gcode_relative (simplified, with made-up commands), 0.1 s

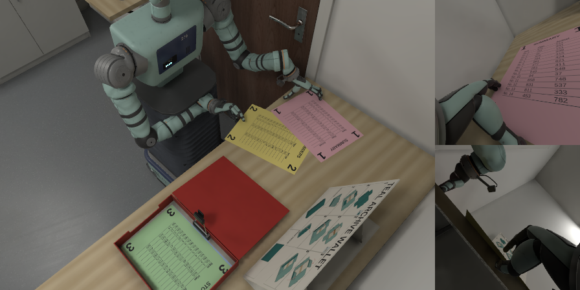R 387 54 4, 91 1 -42, 41 8 91, 10, tips 13 23 104, 13 55 105, 6 36 61. L 497 304 -3, 16 -14 -98, -78 -62 -3, 81, tips 13 32 89, 18 -110 89, 3 -111 91. Base. Camera 953 -542 1048, -44 36 -83, 70 71 -7

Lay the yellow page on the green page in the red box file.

T1 G91 G1 X0.0 Y0.0 Z0.0 A0.0 B0.0 C0.0 S9.6
T1 M100 (thumb) -0.3 -2.3 0.5
T1 M100 (index) -0.4 1.7 1.1
T1 M100 (middle) 0.4 -0.1 3.2
T2 M100 (thumb) -0.9 -0.5 -0.8
